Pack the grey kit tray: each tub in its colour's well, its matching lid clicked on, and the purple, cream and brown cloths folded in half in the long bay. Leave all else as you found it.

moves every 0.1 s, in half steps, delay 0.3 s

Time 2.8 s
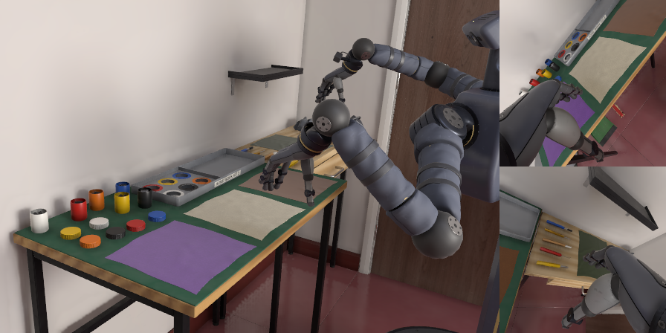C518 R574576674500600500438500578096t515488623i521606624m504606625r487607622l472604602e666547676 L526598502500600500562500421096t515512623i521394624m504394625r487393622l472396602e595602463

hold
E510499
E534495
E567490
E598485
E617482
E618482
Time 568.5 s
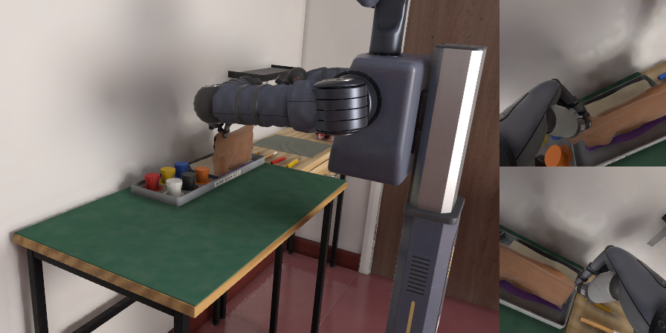C518 R507598679476596488414485549000t514541624i517551626m507545563r490543556l478542551e619551661 L480600638506596529586510450000t514463625i517449625m506455563r490457556l478458551e479556533

R491512504 L499514498
R500514500 L503518497
R507516495 L505520496
R514514492 L507520495e500504500
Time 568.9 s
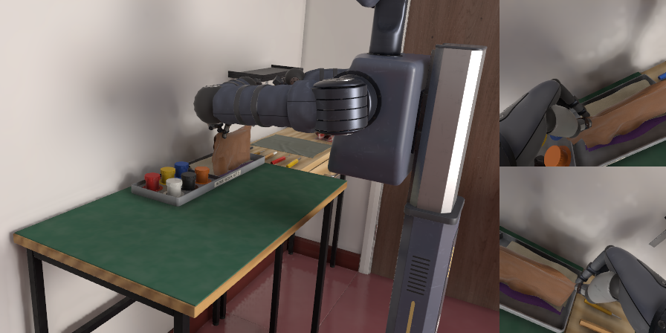C518 R505599680476596488414485549000t514541624i517551626m507545563r490543556l478542551e617551661 L479601638506596529586510450000t514463625i517449625m506455563r490457556l478458551e479556533

R516512491 L508518494
R514510492 L507514495
R512508493 L505512496
R508506494 L506510498
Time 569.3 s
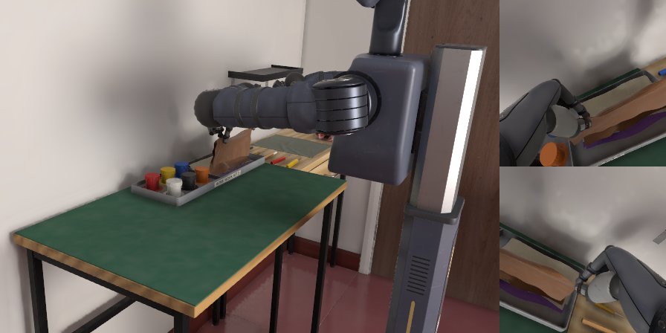C518 R506602679476596488414485549000t514541624i517551626m507545563r490543556l478542551e618552661 L480605638506596529586510450000t514463625i517449625m506455563r490457556l478458551e479558532

R505504496 L504508498
hold
R502500499
hold
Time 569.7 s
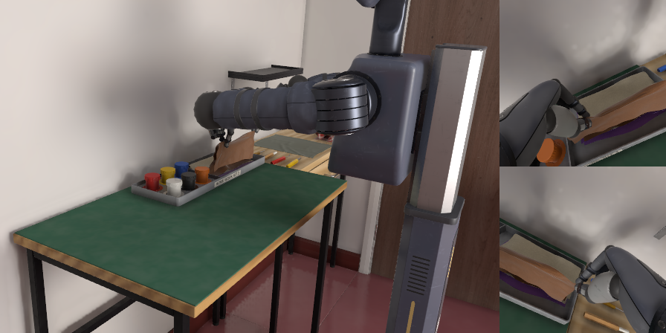C518 R509605678476596488414485549000t514541624i517551626m507545563r490543556l478542551e620552660 L482608637506596529586510450000t514463625i517450625m506455563r490457556l478458551e479560532

hold
hold
hold
hold
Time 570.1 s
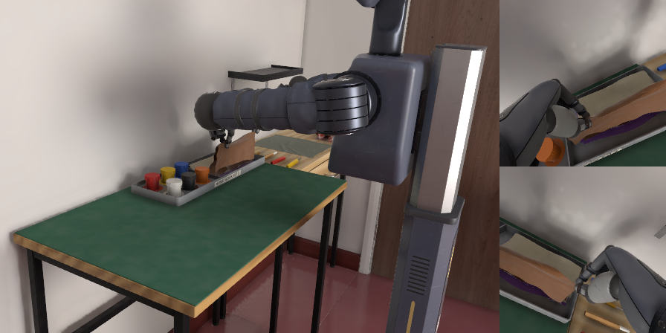C518 R509605677476596488414485549000t514541624i517551626m507545563r490543556l478542551e620552660 L482608637506596529586510450000t514463625i517450625m506455563r490457556l478458551e479560532

hold
hold
hold
hold
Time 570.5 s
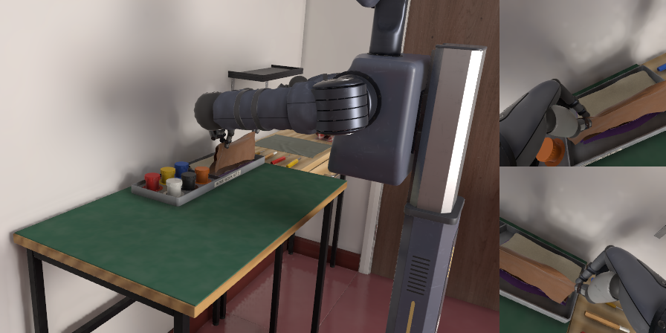C518 R509605677476596488414485549000t514541624i517551626m507545563r490543556l478542551e620552660 L482608637506596529586510450000t514463625i517450625m506455563r490457556l478458551e479560532

hold
R498500501 L498500501
R496500502 L494500502
R493502503 L491502504
R491504504 L488504507
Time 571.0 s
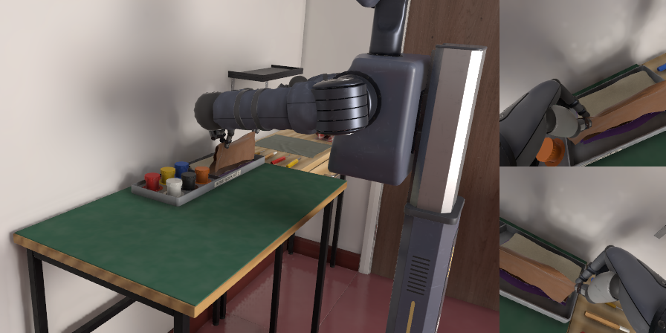C518 R509605677476596488414485549000t514541624i517551626m507545563r490543556l478542551e620552660 L482608637506596529586510450000t514463625i517450625m506455563r490457556l478458551e479560532

R487508505 L484506509
R486510508 L482508510
R484512509 L482510510
R482512510 L482510510
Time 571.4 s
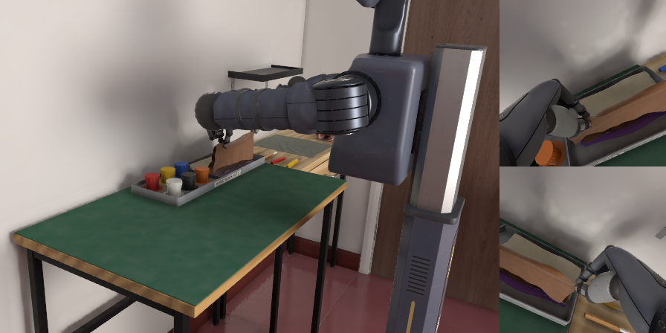C518 R507605678476596488414485549000t514541624i517551626m507545563r490543556l478542551e618553661 L479609638506596529586510450000t514463625i517450625m506455563r490457556l478458551e480560533

R482512510 L484510509
R485514511 L486512508
R484516509 L485514506
R484516509 L487514505
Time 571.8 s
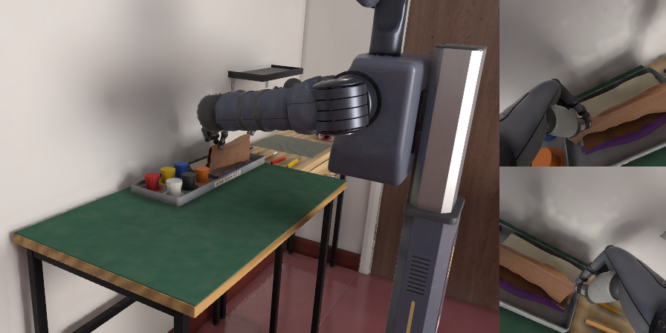C518 R504608680476596488414485549000t514541624i517551626m507545563r490543556l478542551e615554661 L476611640506596529586510450000t514463625i517450625m506455563r490457556l478458551e481561534

R488514507 L489510505
R490510506 L492508506
R493508505 L493506505
R494506502 L494504502
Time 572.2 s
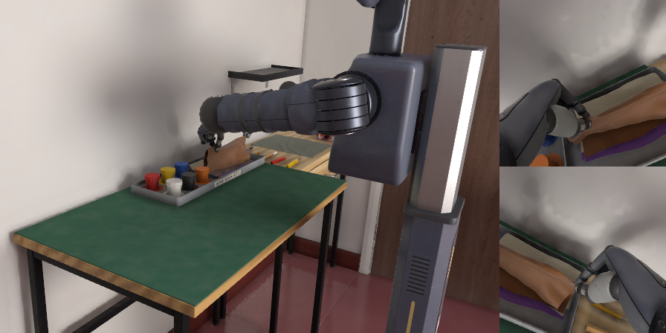C518 R500611682476596488414485549000t514541624i517551626m507545563r490543556l478542551e611556662 L473614642506596529586510450000t514463625i517450625m506455563r490457556l478458551e482563535

hold
hold
hold
hold
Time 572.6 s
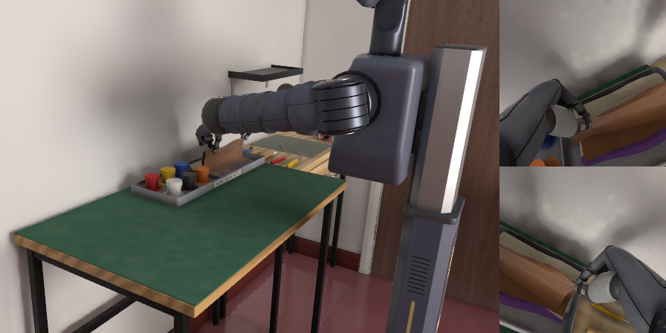C518 R499613683476596488414485549000t514541624i517551626m507545563r490543556l478542551e609557662 L471615643506596529586510450000t514463625i517450625m506455563r490457556l478458551e483563536

hold
hold
hold
hold
L500500500i503519492
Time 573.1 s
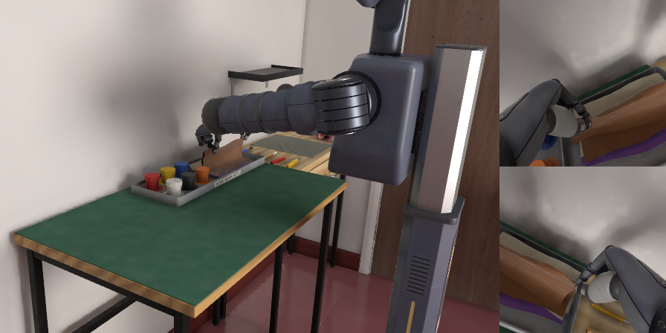C518 R499613683476596488414485549000t514541624i517551626m507545563r490543556l478542551e609557662 L471615643506596529586510450000t514463625i517450625m506455563r490457556l478458551e483564536

hold
hold
Lt503476491i503519491
hold
hold
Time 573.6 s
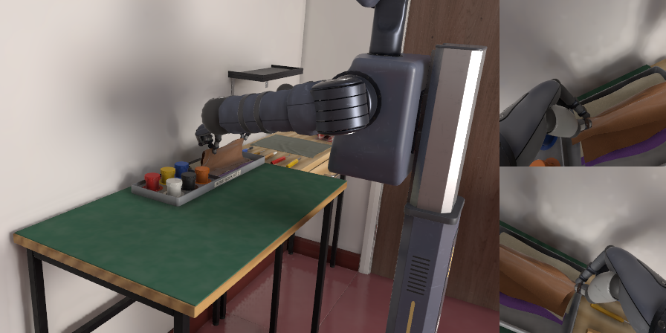C518 R499613683476596488414485549000t514541624i517551626m507545563r490543556l478542551e609557662 L471616643506596529586510450000t514463626i517451625m506455563r490457556l478458551e483564536

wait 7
R498502501 L498502501
R494504502 L496504502
R493508505 L494506502
R492510506e486500502 L491508504
R487512505e486498502 L489510505
R486512508 L487512505
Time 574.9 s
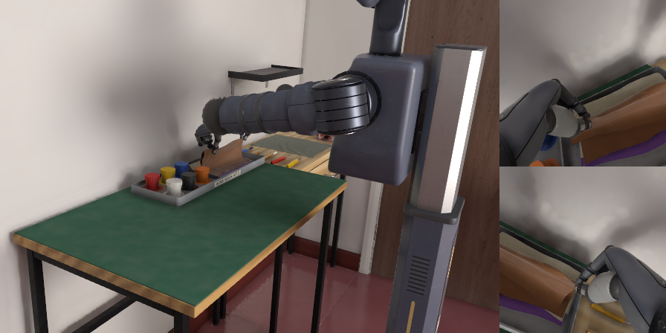C518 R498614684476596488414485549000t514541624i517551626m507545563r490543556l478542551e608557662 L471616643506596529586510450000t514463626i517451625m506455563r490457556l478458551e483564536

R486514508 L486512508
R486514508 L484512509e511500511
R486516508 L484514509e512498512
R486516508 L484514509
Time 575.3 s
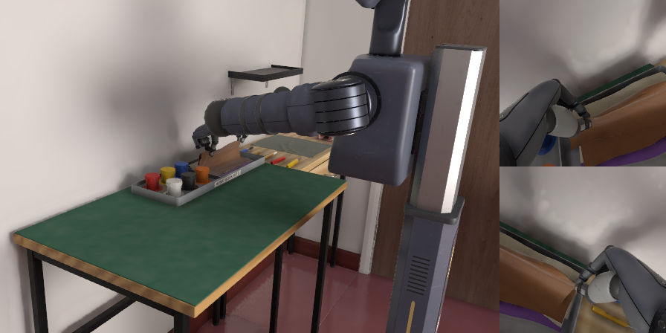C518 R495617685476596488414485549000t514541624i517551626m507545563r490543556l478542551e605558662 L468619645506596529586510450000t514463626i517451625m506455563r490457556l478458551e485565537

R486516508 L485514506
R486516508 L485514506
R488516507 L488512507
R488516507 L490512506
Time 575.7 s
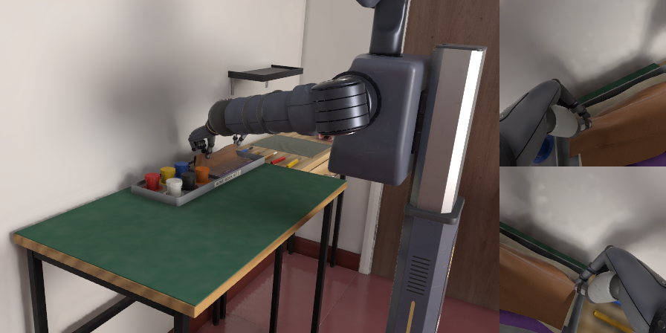C518 R492620687476596488414485549000t514541624i517551626m507545563r490543556l478542551e601560662 L465622647506596529586510450000t514463626i517451625m506455563r490457556l478458551e487565540

R488514507 L491510504
R492512506 L493508503
R493508503 L493506503
R494506502
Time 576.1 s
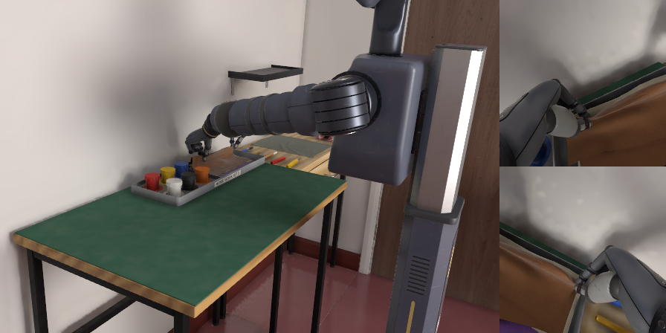C518 R489624689476596488414485549000t514541624i517551626m507545563r490543556l478542551e597562662 L462625648506596529586510450000t514463626i517451625m506455563r490457556l478458551e490566542

L498500501
L500500500
hold
hold
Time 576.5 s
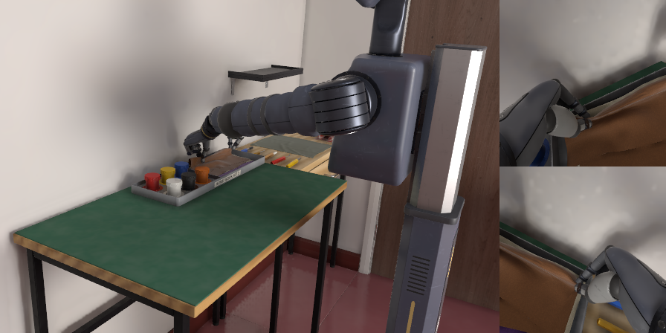C518 R488626690476596488414485549000t514541624i517551626m507545563r490543556l478542551e594563661 L461626649506596529586510450000t514463626i517451625m506455563r490457556l478458551e492567544

R502494499 L500494500
R506488498 L500488500
R508482494 L500480500
R510476494 L499476498
R511468491 L499470498
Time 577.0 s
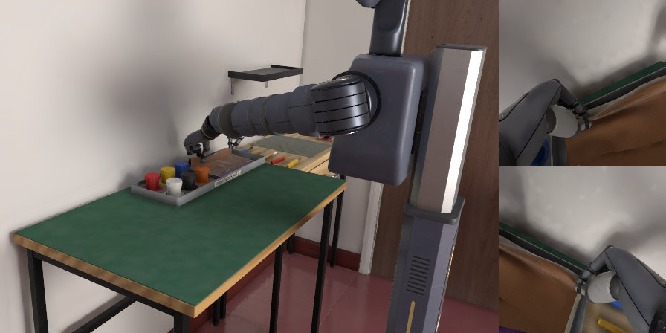C518 R488625690476596488414485549000t514541624i517551626m507545563r490543556l478542551e594563661 L461626649506596529586510450000t514463626i517451625m506455563r490457556l478458551e492567544

R514464492 L502466499
R515464489 L502466499
R517464489 L502468499
R517464489 L504470498
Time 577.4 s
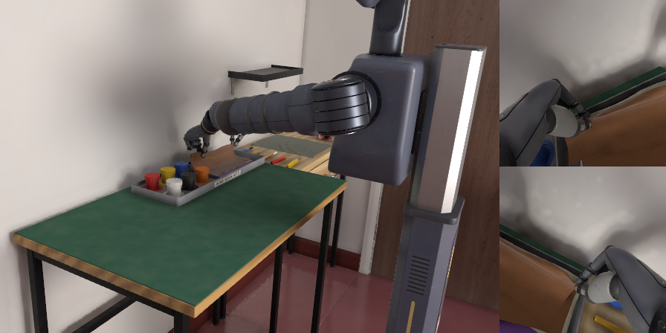C518 R490620688476596488414485549000t514541624i517551626m507545563r490543556l478542551e598561662 L461621649506596529586510450000t514463626i517451625m506455563r490457556l478458551e490565543

R519464488 L504470500
R522468484 L509478496
R527474482 L518486490e485486489
R529480481 L521490487
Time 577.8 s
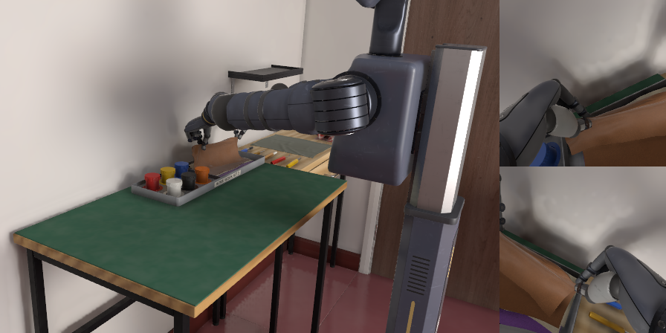C518 R494611686476596488414484549000t514541624i517551626m507545563r490543556l478542551e605556662 L462613649506596529586510450000t514463626i517451625m506455563r490457556l478458551e488561542

R530482479 L525492487
R532488478 L527500487
R533494480 L527504487
R529498481 L522504486
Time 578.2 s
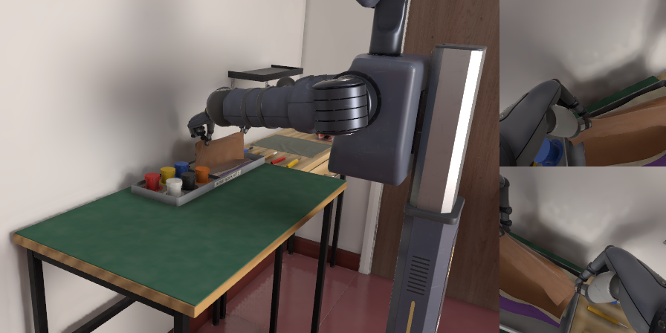C518 R499606683476596489414484549000t514541624i517551626m507545563r490543556l478542551e610554662 L465610647505596529586510450000t514463626i517451625m506455563r490457556l478458551e486559540

R525498483 L520502490
R518498486 L516502491
R512498493 L510502494
R507500495
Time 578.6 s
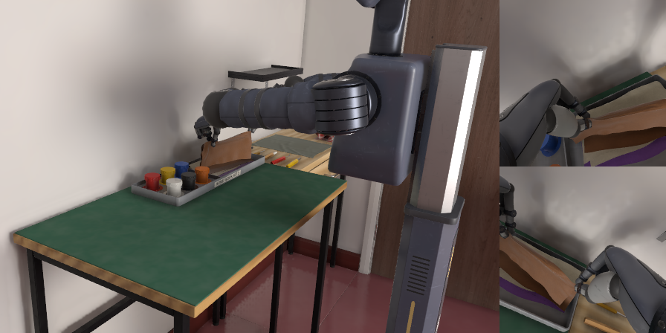C518 R506605678476596488415484550000t514541624i517551626m507545563r490543556l478542551e617552661 L470610645505596529586510450000t514463626i517451625m506455563r490457556l478458551e483560537

L502500499
hold
hold
hold
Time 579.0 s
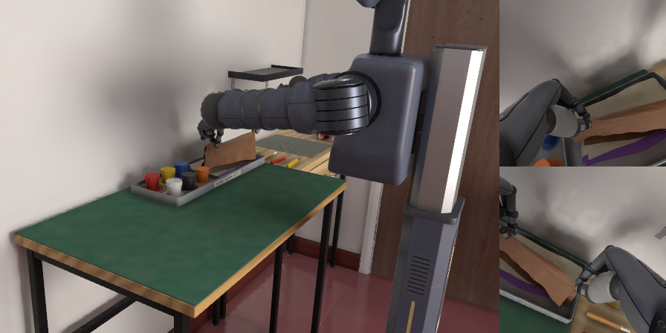C518 R509605676476596488414485549000t514541624i517551626m507545563r490543556l478542551e621551660 L473610643506596529586510450000t514463626i517451625m506455563r490457556l478458551e482560536

hold
hold
hold
hold
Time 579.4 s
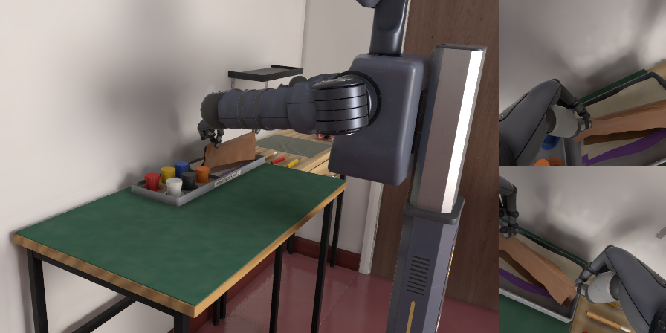C518 R509605676476596488414485549000t514541624i517551626m507545563r490543556l478542551e621551660 L473610643506596529586510450000t514463626i517451625m506455563r490457556l478458551e482560536

hold
hold
R500496500 L500494500
R500494500 L501488497
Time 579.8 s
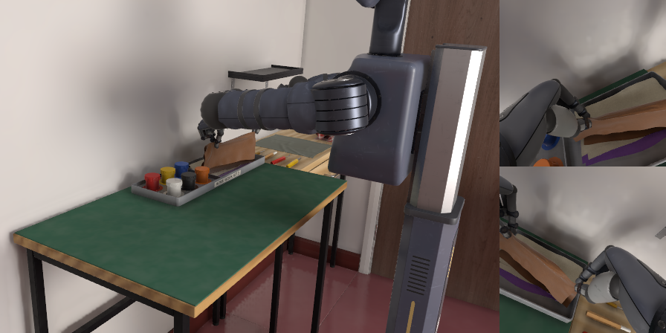C518 R509605676476596488414485549000t514541624i517551626m507545563r490543556l478542551e621551660 L473610643506596529586510450000t514463626i517451625m506455563r490457556l478458551e482560536

R501490502 L503480497
R501486502 L504476494
R501482502 L506470493
R501480502 L508466492
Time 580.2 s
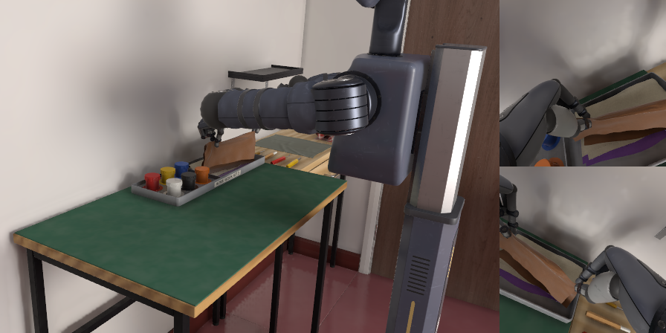C518 R509604676476596488414485549000t514541624i517551626m507545563r490543556l478542551e621551660 L473609643506596529586510450000t513463626i517451625m506455563r490457556l478458551e482559536

R501480502 L511464491e491478493
R503480501 L516466487e490478491
R504480500 L522472484e491480493
R504482498 L524476484e492488490
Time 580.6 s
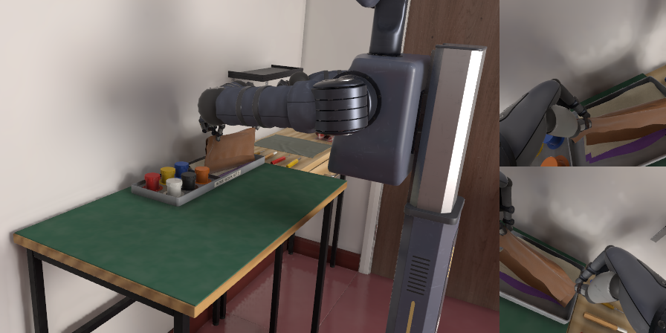C518 R509601677476596488414485549000t514541624i517551626m507545563r490543556l478542551e621550660 L474603642506596529586510450000t513463626i517451625m506455563r490457556l478458551e481557535

R506490498 L528486479e491496489
R506494500 L530492479e492496490
R507498497 L527500482
R507500497 L522500486
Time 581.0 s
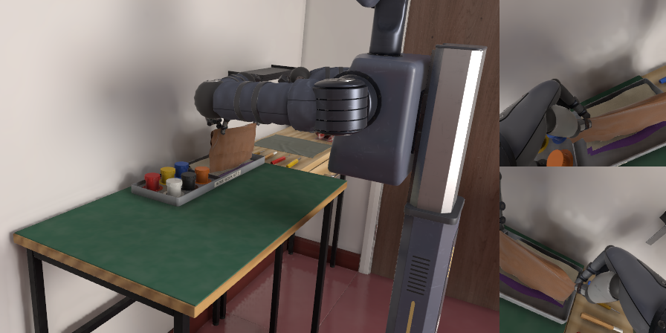C518 R510597677476596488414485549000t514541624i517551626m507545563r490543556l478542551e622549660 L479597639505596529586510450000t513463626i517451625m506455563r490457556l478458551e479553533

R507502497 L517500489
L514500492
R502500499
hold
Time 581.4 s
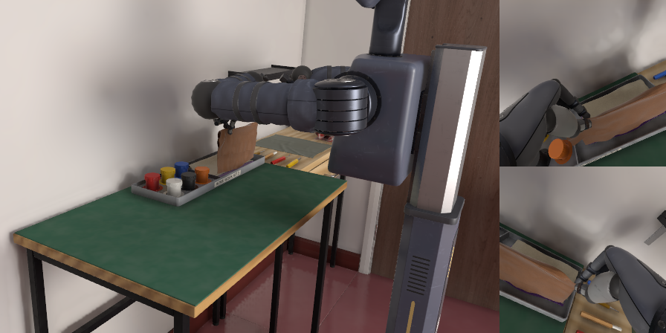C518 R511596676476596488414485549000t514541624i517551626m507545563r490543556l478542551e623549660 L485596635505595529586510450000t513463626i517451625m506455563r490457556l478458551e477553532

hold
hold
hold
hold
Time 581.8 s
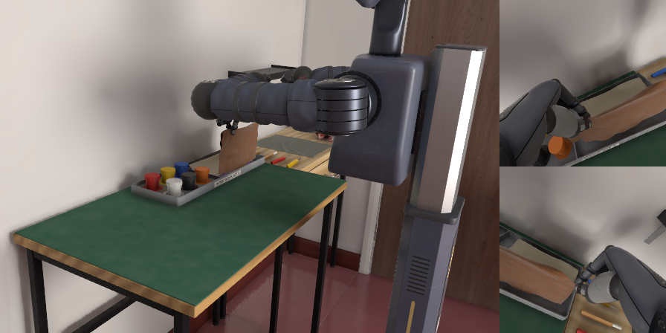C518 R512596676476596488414485549000t514541624i517551626m507545563r490543556l478542551e624549659 L486596634506596529586510450000t513463626i517451625m506455563r490457556l478458551e477553531

hold
hold
R502498499 L503498497
R505494496 L505494496
R507494495 L505494496
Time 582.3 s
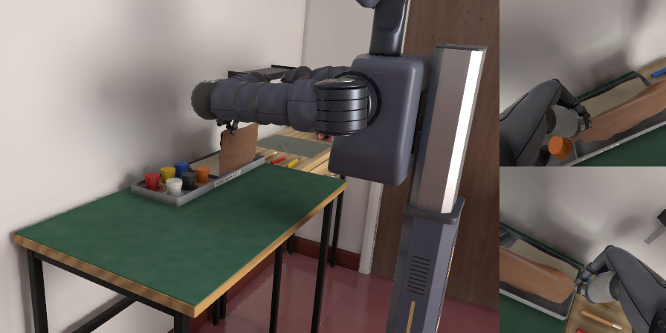C518 R512596676476596488414485549000t514541624i517551626m507545563r490543556l478542551e624549659 L486596634506596529586510450000t513463626i517451625m506455563r490457556l478458551e477553531

R504496498 L503496497
R497504503 L496504502
R490512506 L487512505
R484516509 L484516509
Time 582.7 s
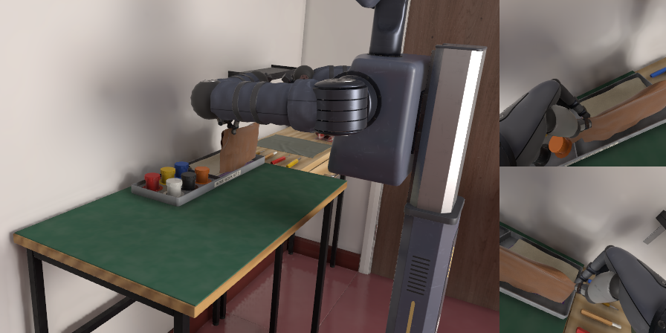C518 R512595675476596488414485549000t514541624i517551626m507545563r490543556l478542551e625549659 L487595634506596529586510450000t513463626i517451625m506455563r490457556l478458551e477553531

R484516509 L484516509
R488514507 L485516506
R492516506 L489518505
R496516502 L493520503
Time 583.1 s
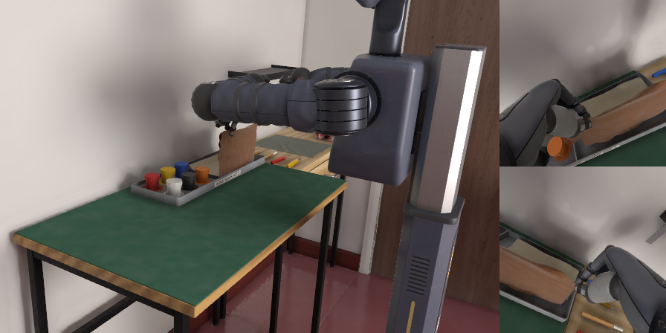C518 R510598677476596488414485549000t514541624i517551626m507545563r490543556l478542551e623550660 L485597635506596529586510450000t513463626i517451625m506455563r490457556l478458551e477554531

R504514498 L496522502
R507512497 L498524501
R509512496 L500524500e502508499
R508510494 L500520500e501500502
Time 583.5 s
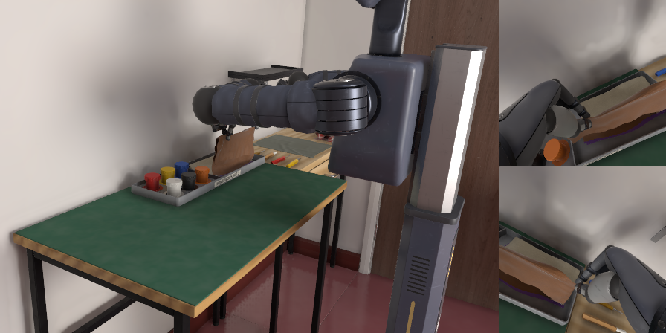C518 R508601678476596488414485549000t514541624i517551626m507545563r490543556l478542551e620551660 L483602636506596529586510450000t513463626i517451625m506455563r490457556l478458551e478556532

R507508495 L498514501e502506499
R505506496 L498510501e503508501
R503504497 L500508500
R503504497
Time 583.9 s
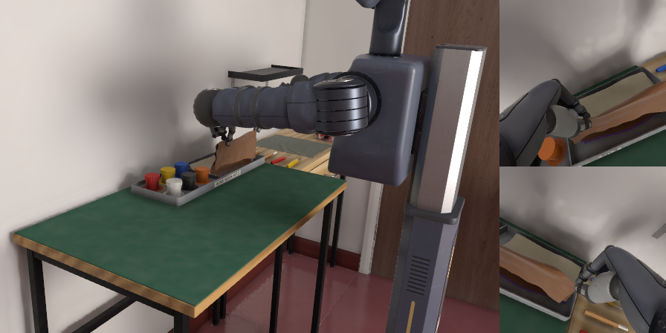C518 R510604677476596488414485549000t514541624i517551626m507545563r490543556l478542551e622551660 L483607637506596529586510450000t513463626i517451625m506455563r490457556l478458551e478558532

L499502498
hold
hold
hold
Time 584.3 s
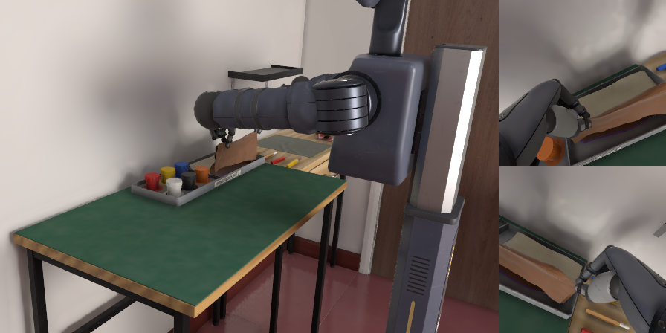C518 R511605676476596488414485549000t514541624i517551626m507545563r490543556l478542551e622551660 L482608637506596529586510450000t513463626i517451625m506455563r490457556l478458551e479559532

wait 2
R498500501 L498500501501500502500
R498502501 L494502502502500504500
R498504501 L490502506502500506500
R496506502 L486504508505500507500
R491506504 L486506508505500507500
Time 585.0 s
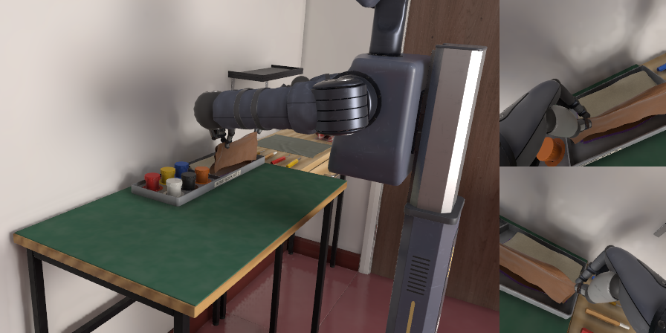C518 R511605676476596488414485549000t514541624i517551626m507545563r490543556l478542551e622551660 L482608637505595529586511450000t513463626i517451625m506455563r490457556l478458551e479559532

R487508505 L484508509506500508500
R486510508 L482508510506500510500
R486510508 L484510509506500510500
R484512509 L486512508505500511500e507522501
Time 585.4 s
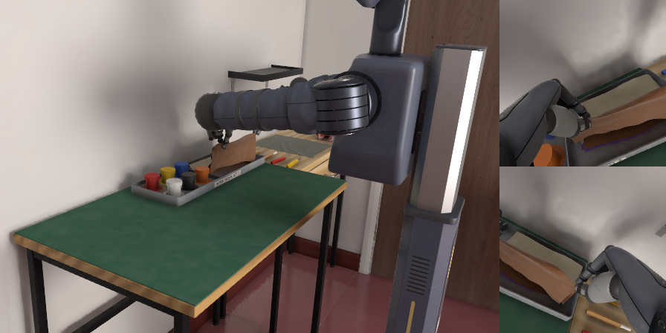C518 R509606677476596488414485549000t514541624i517551626m507545563r490543556l478542551e620552660 L478610639499594533585518451000t513463626i517451625m506455563r490457556l478458551e480561533

R482516510 L488514507506500510500e508530499
R482516510 L486516508506500510500e507526497
R482516510 L485516506506500508500e505514502
R483518511 L488514507505500507500e507516501
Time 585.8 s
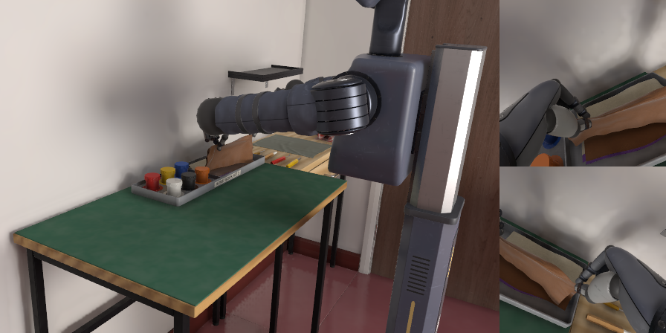C518 R506609679476596488414485549000t514541624i517551626m507545563r490543556l478542551e617553661 L475612641493593536584525451000t513463626i517451625m506455563r490457556l478458551e480563533

R483518511 L488514507503500507500e509520501
R484518509 L485516506502500506500e510522502
R484518509 L483514507e510520502
R482516510 L484514509
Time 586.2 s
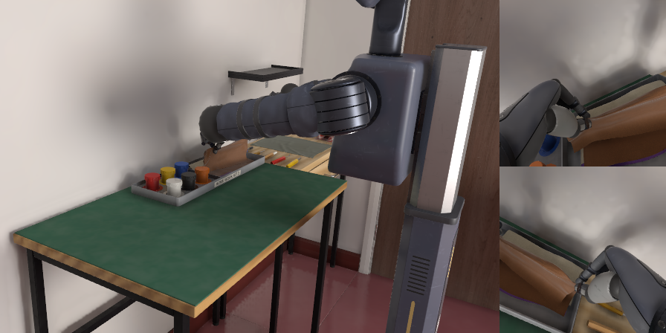C518 R502613681476596488414485549000t514541624i517551626m507545563r490543556l478542551e613555662 L472615643487591540582532452000t513463626i517451625m506455563r490457556l478458551e482568533

R482516510 L482514510
R485516511e481500501 L484516509
R484518509 L484516509
R482516510 L482516508
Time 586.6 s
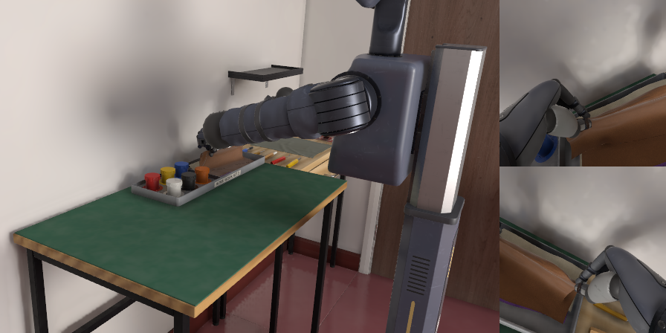C518 R498617684476596488414485549000t514541624i517551626m507545563r490543556l478542551e607558662 L468619645486590540581534453000t513463626i517451625m506455563r490457556l478458551e485572534

R482518510 L482516508
R485518511 L484514509
R486520508 L486514508
R488518507 L489512505
